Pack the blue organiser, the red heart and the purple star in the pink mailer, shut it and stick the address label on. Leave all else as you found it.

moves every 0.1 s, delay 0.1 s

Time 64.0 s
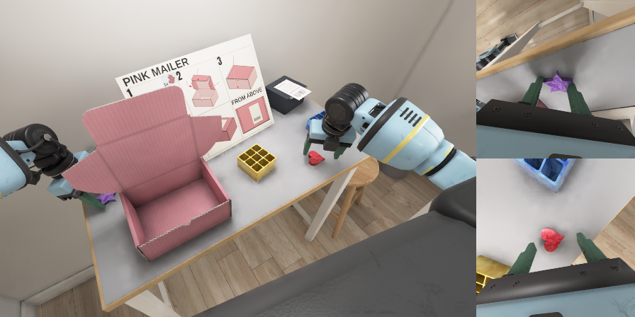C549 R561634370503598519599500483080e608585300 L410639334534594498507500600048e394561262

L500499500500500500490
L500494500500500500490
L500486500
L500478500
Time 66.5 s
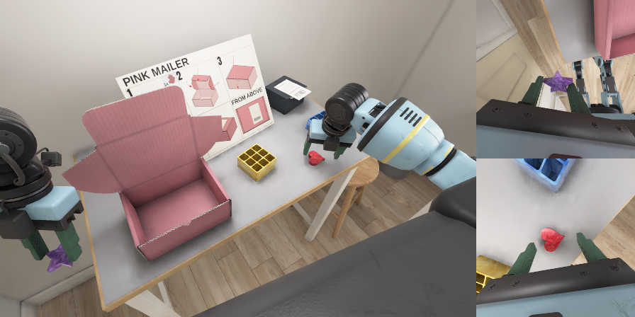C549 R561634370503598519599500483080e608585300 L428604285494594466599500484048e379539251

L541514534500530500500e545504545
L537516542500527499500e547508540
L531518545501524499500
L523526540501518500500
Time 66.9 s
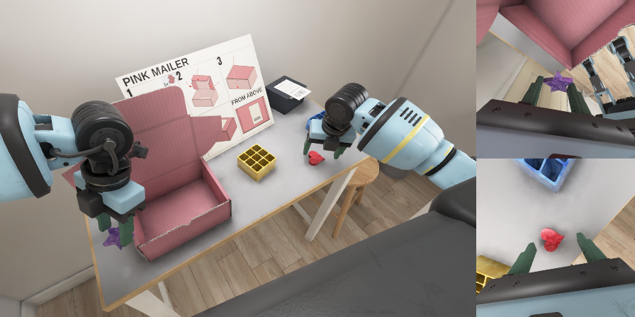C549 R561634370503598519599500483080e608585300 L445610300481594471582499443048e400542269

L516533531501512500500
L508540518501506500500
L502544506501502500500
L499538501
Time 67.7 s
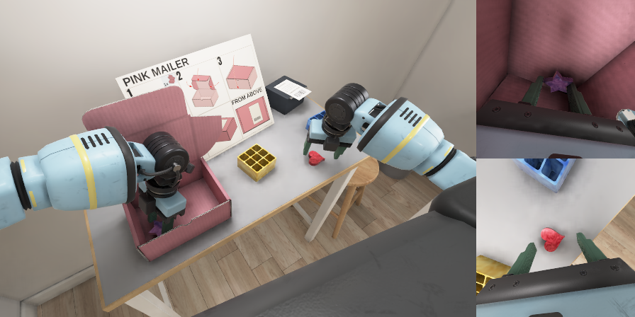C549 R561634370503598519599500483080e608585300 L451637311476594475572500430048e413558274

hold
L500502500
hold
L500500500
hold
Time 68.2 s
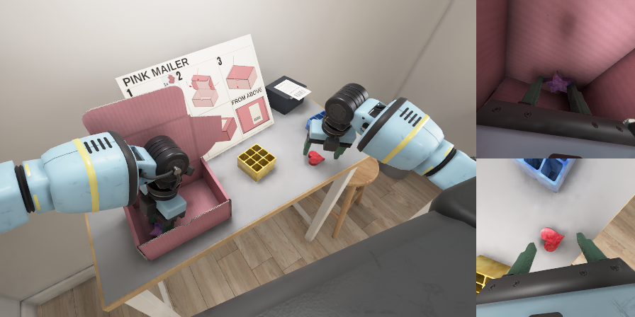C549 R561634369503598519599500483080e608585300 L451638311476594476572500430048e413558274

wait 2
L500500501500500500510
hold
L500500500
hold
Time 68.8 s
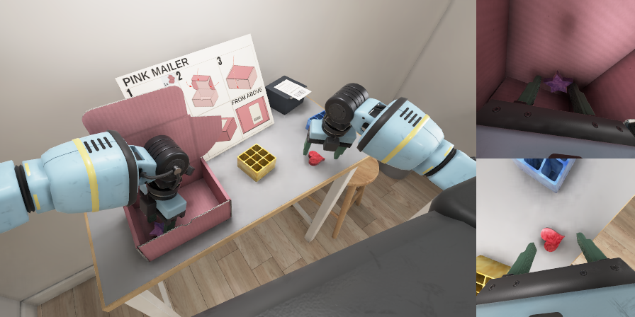C549 R561634369503598519599500483080e608585300 L451638312476594476572500430058e413558274

L500499500
L500486500
L500468499
L500454500
L500447499
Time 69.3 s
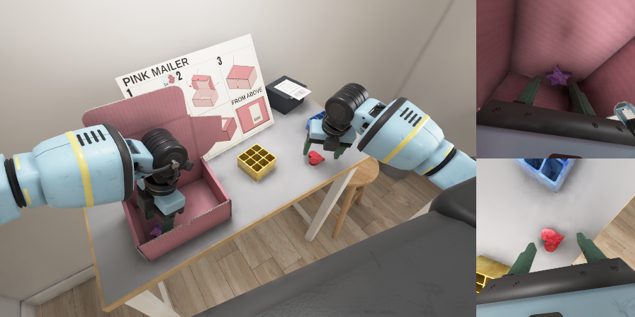C549 R561634369503598519599500483080e608585300 L451631311476594476572500430058e411554274

L496447494503502495500
L489450488508505490468
L481453486510506487500
L475455487511507485500
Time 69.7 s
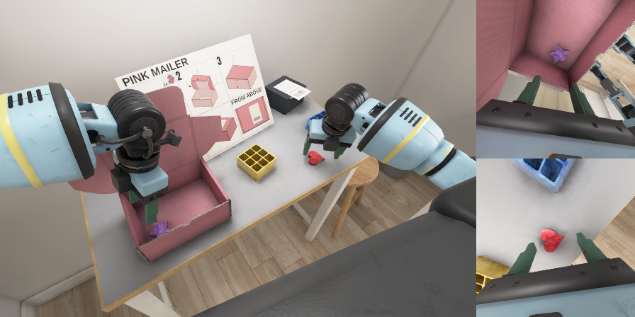C549 R561634369503598519599500483080e608585300 L448605308485598485568499427044e394539265

L469458491511507485500
L465460495511507485500
L463463500510507486500
L462466504510507487500e472496458
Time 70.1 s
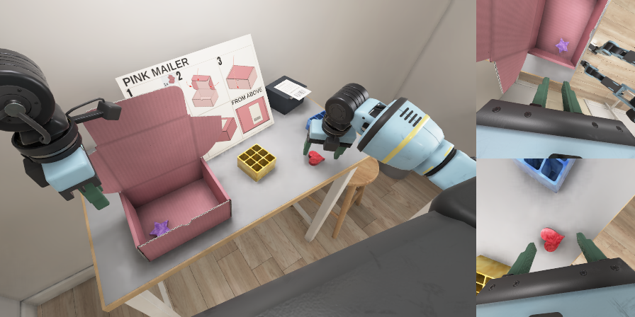C549 R561634370503598519599500483080e608585300 L434587305507600503559498419026e375535245

L466472507508505488500
L472478509507504491500
L479484509505503494500
L485488507503502495500
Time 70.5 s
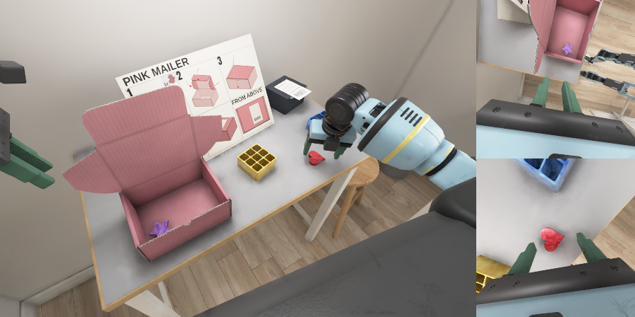C549 R561634369503598519599500483080e608585300 L420575308523596514553500415026e369535233

L492493504502501497500
hold
L500500500
hold
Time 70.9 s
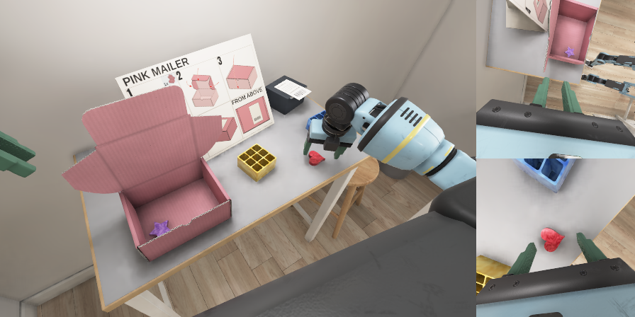C549 R561634369503598519599500483080e608585300 L417572309527595516551500414026e368535232

hold
R500502500
R500504500500499500500
R500506499
R500506499
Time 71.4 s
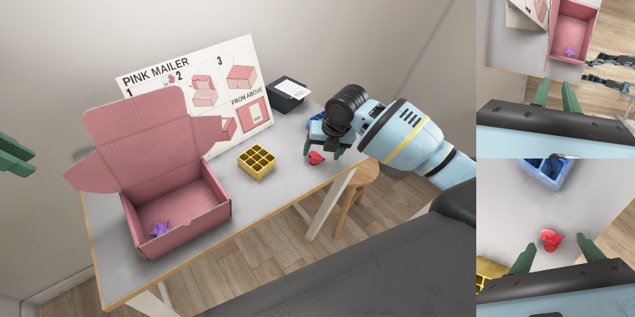C549 R561635369503598519599500484080e608586300 L417572309527595516551500414026e368535232

R500506500500499500500
R501506500
R501506500
R500505500
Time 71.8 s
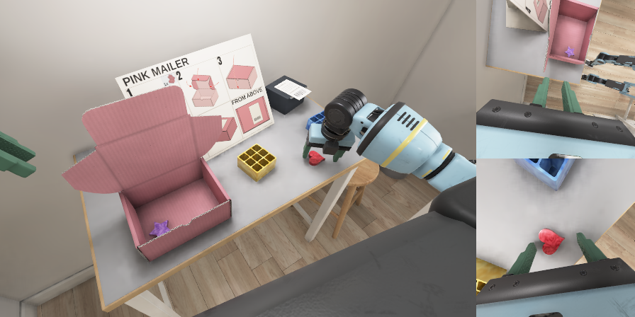C549 R561638369503598519599500485080e608586299 L417572309527595516551500414026e368535232

R499505500
R500506500
R500506500
R500505500
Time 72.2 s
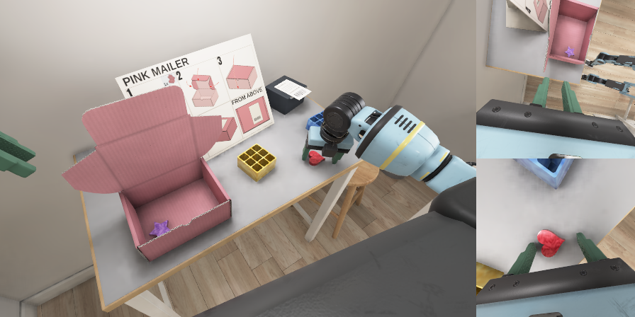C549 R561640369503598519599500485080e607587299 L417572309527595516551500414026e368535232

R500500500
hold
hold
hold
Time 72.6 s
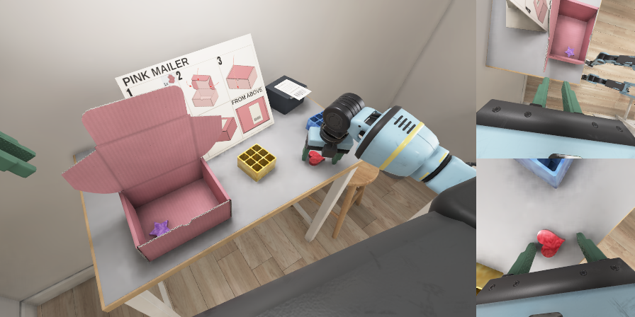C549 R561640369503598519599500485080e607587299 L417572309527595516551500414026e368535232

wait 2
R500499500
R500498500500500500460
R500498500500500500460
R500499500500500500460
R500500500500500500460
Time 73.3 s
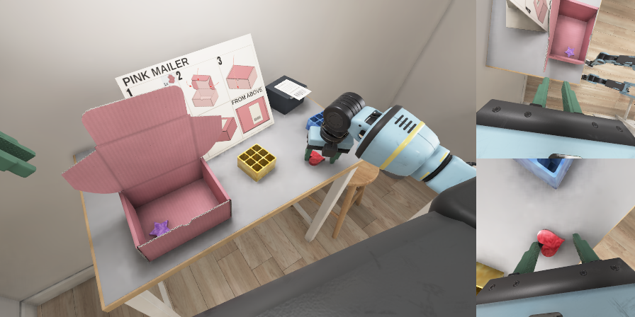C549 R561639369503598519599500485059e607587299 L417572309527595516551500414026e368535232

R500500500500500500490
R500500500500500500490
R500499500500500500490
R500494500
R500486500
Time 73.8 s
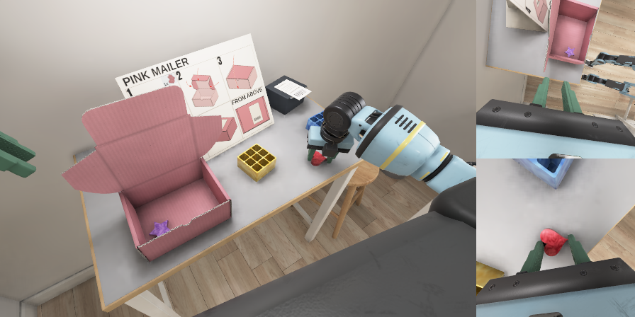C549 R561638369503598519599500485048e608587299 L417572309527595516551500414026e368535232

R500478500
R500475500
R500484500
R500495500
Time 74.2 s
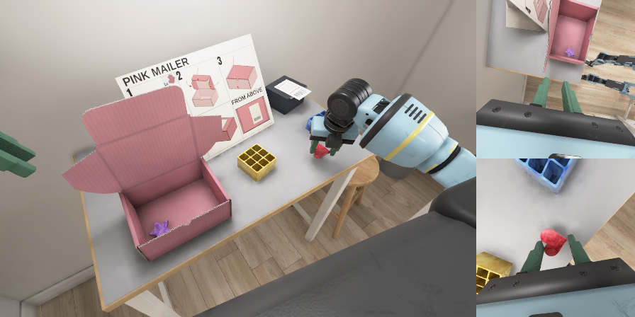C549 R561630369503598519599500485048e608584300 L417572309527595516551500414026e368535232

hold
hold
R482496491500497500500
R462491481500494500500
R451487476500492500500
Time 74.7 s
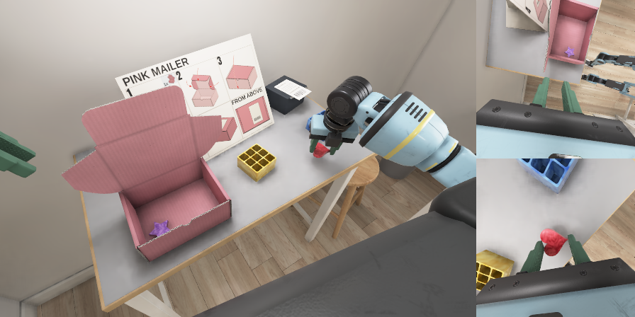C549 R556628366502598519599500488048e606585301 L417572309527595516551500414026e368535232

R446485475500491500500
R444485474500491500500
R444484475500491500500e469501518
R443484477500491500500e471487524
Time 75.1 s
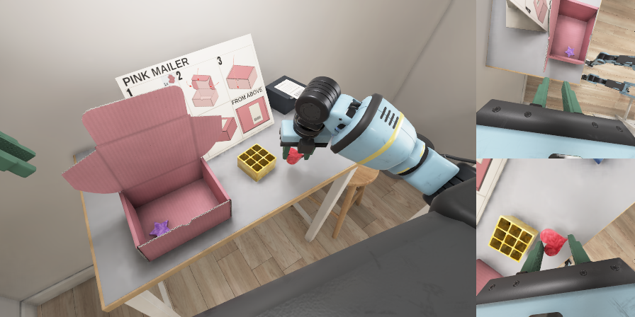C549 R532622355500598519600500501048e593588307 L417572309527595516551500414026e368535232

R443484477500491500500e470479526
R443485477500491500500e466477525
R442486478499491500500e461476524
R442487479499491501500e456479520
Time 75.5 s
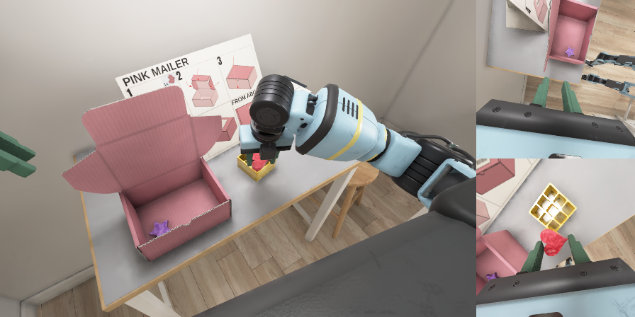C549 R510616346498598520599499513048e582581316 L417572309527595516551500414026e368535232

R441487479500491501500e453482515
R441489479500490500500e449488509
R440492480500489500500e446493502
R440497480500488501500e446495497
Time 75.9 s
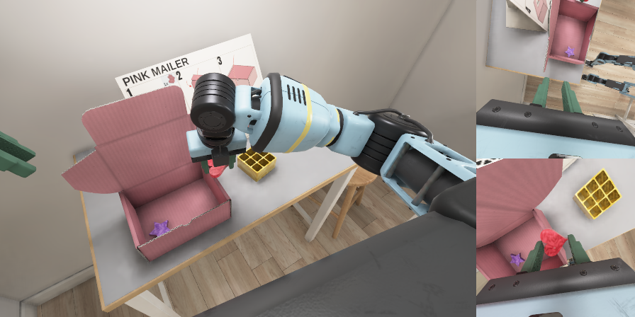C549 R480610335495598518596499529048e555573322 L417572309527595516551500414026e368535232

R441502481500488501500
R446515484500487500500
R455528489500487500500
R475541494500492501500
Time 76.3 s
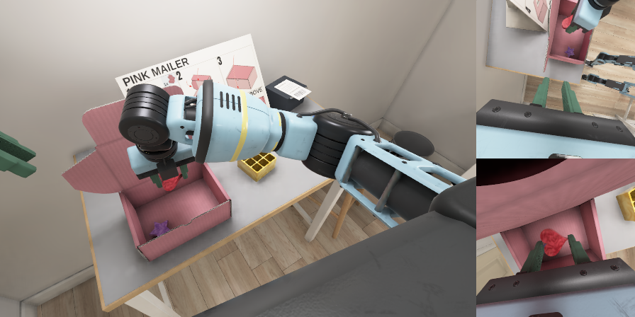C549 R456614327492598517588499547048e534573318 L417572309527595516551500414026e368535232

R493548499
R501544501
R501533501
R500523500
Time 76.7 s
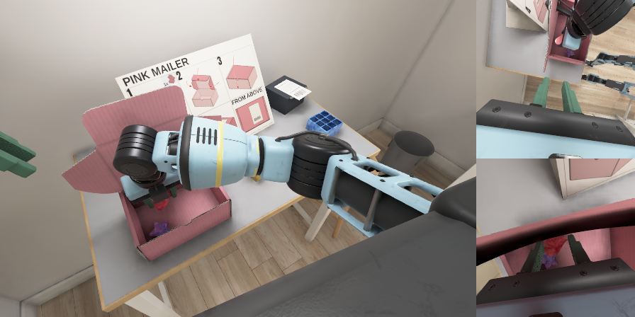C549 R451633326490598516586500551048e533581314 L417572309527595516551500414026e368535232

R500516500
R501509500
hold
hold
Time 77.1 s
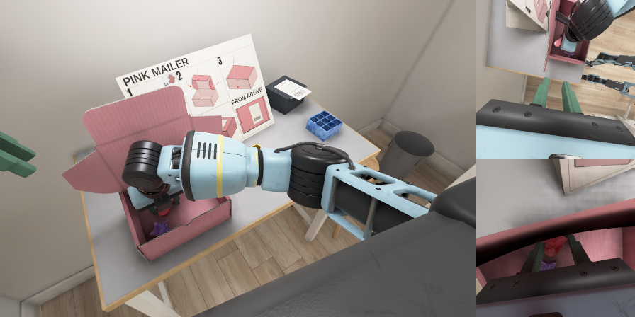C549 R451639326490598516586500551048e533583313 L417572309527595516551500414026e368535232

hold
R500500500500500500510
hold
hold
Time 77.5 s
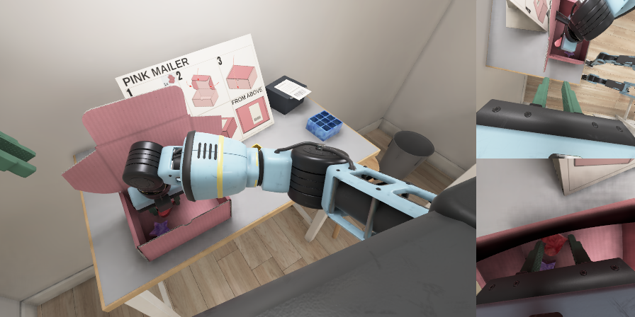C549 R451639326490598516586500551058e533583313 L417572309527595516551500414026e368535232

hold
R500496500
R500479500
R500460500
R501448500500501500500
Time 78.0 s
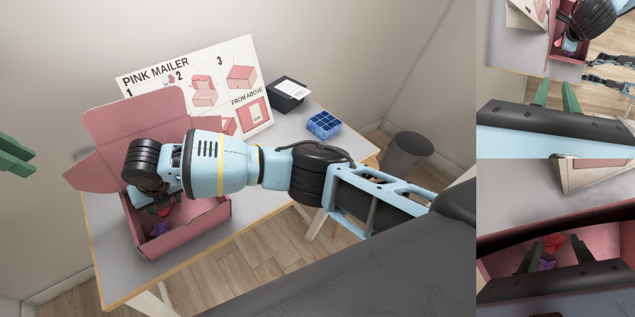C549 R452635326490598516586500551058e534582313 L417572309527595516551500414026e368535232

R507447500500503500540
R527462502500512500540
R548481507500521499540e537493514
R559493514500523499535e549491516
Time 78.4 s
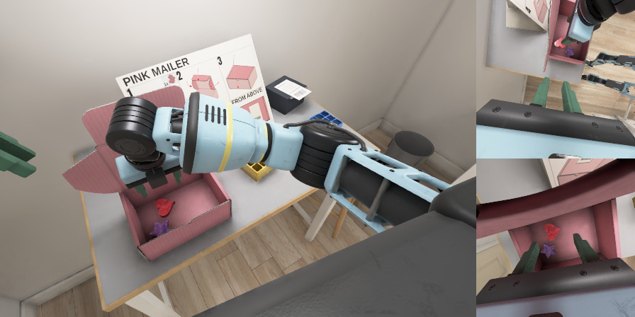C549 R460613327492598518592500540082e542574320 L417572309527595516551500414026e368535232

R560495520500522500500e553485515
R558498524499520500500e553487509
R557498528499518500500e550493503
R556501530499517499500e547497498
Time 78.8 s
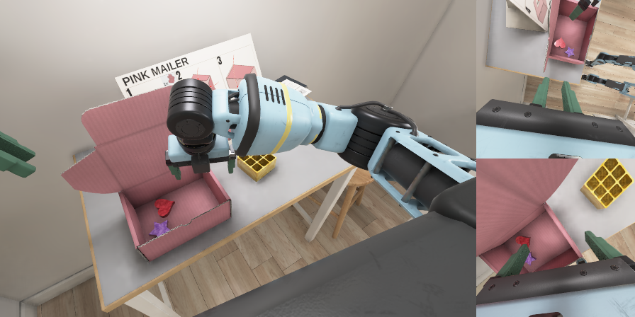C549 R485611337498598519600501509110e565570324 L417572309527595516551500414026e368535232

R555501531500516499500e544497496
R554500533500516500500e542495494
R553503533500515500500e538495492
R551502534500515500500e534494491
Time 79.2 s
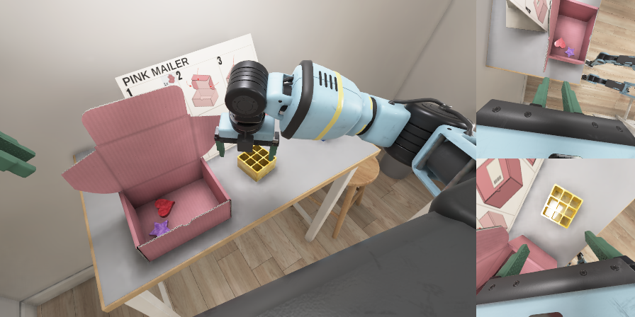C549 R507611349502598519599500487110e580568322 L417572309527595516551500414026e368535232

R551503534500515500500e529494492
R551504535500515500500e525494492
R550504537500515500500e520495493
R549504537500515500500e514495495
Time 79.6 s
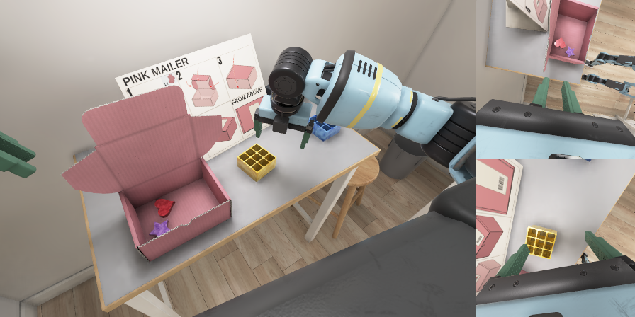C549 R530612364506598518593500464110e593566318 L417572309527595516551500414026e368535232

R548507537500515499500e509496497
R547506539500516500500
R546507539500517500500
R544508539501518500500
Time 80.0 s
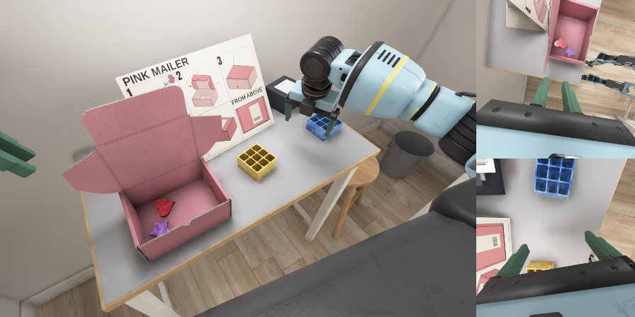C549 R554615384511598514580500440110e597564317 L417572309527595516551500414026e368535232

R541510538501518500500
R534510534500517500500
R525510528500514499500
R513513517501509499500
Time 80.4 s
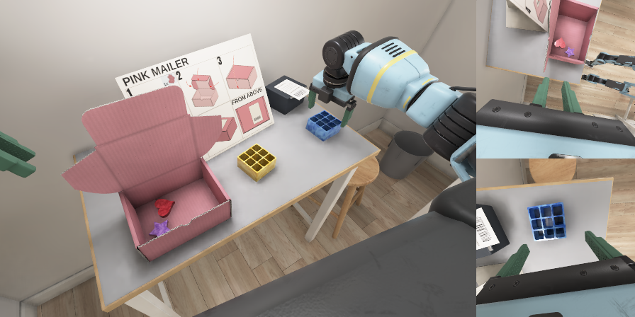C549 R571619400514598511561500421110e587563322 L417572309527595516551500414026e368535232

R505514507
R501509502501501500500
R499503501
hold
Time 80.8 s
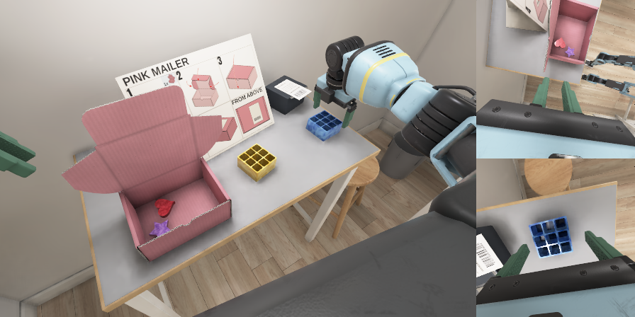C549 R574624403515598511556500417110e584564322 L417572309527595516551500414026e368535232

hold
hold
hold
R498510502500499500500
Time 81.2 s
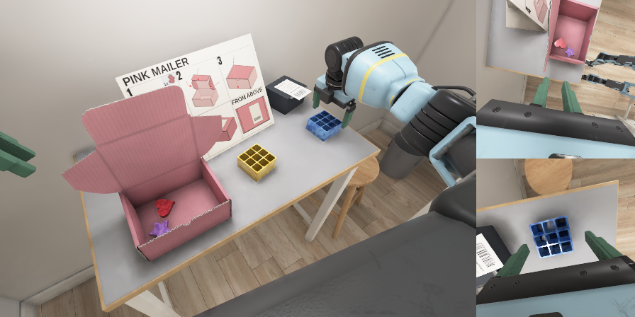C549 R574624403515598511557500418110e584564322 L417572309527595516551500414026e368535232

R497519505
R497521505
R498517503500499500500
R499515501
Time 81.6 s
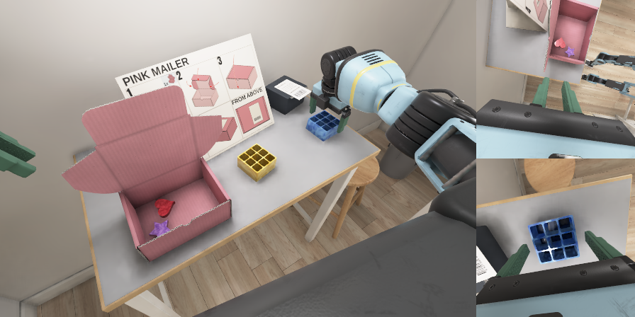C549 R573632405515598511558500418110e577566323 L417572309527595516551500414026e368535232

R499513500
R499507500
R500502500
hold
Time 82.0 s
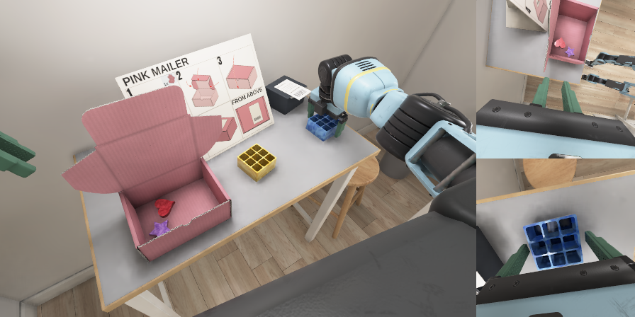C549 R573636405515598511558500419110e575567324 L417572309527595516551500414026e368535232

R500500500500500500460
R500500500500500500460
R500500500500500500460
R500500500500500500460
R500500500500500500460
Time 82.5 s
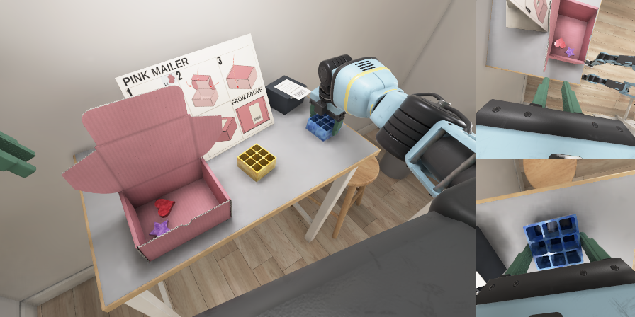C549 R573636405515598511558500419083e575567324 L417572309527595516551500414026e368535232

R500500500500500500490
R500499500500500500490
R500493501500500500490
R500485501
R500475500
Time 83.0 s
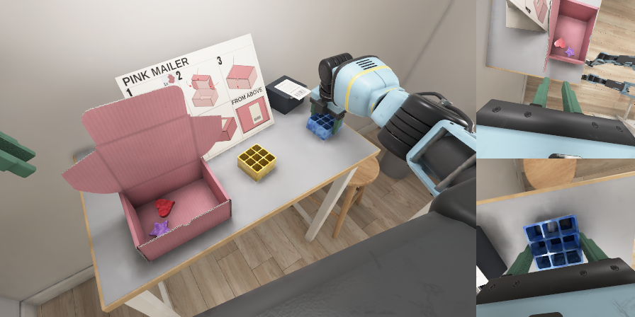C549 R573632405515598511558500419083e576566324 L417572309527595516551500414026e368535232

R501470499
R500480500
R500494500
hold
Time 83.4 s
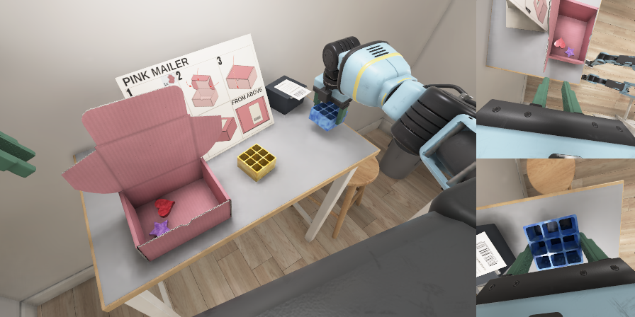C549 R573624405515598511558500419083e579563324 L417572309527595516551500414026e368535232

hold
R489497489
R477495478500501499500
R469493469e524506490
